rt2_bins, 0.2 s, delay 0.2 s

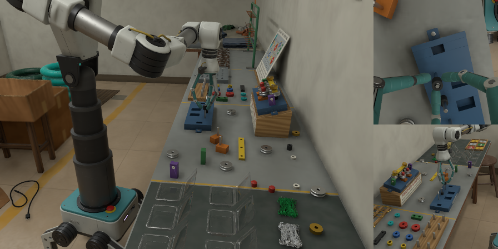R 445 185 82, -5 0 -100, -82 57 4, 21, tips 0 -16 199, 15 9 199, -15 9 200. Base. Camera 740 -943 544, -29 86 -42, 95 32 0

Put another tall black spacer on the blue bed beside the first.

0 129 106 133 128 127 111 192 128 128 128 128 128 128 127 128 128 128 128 128
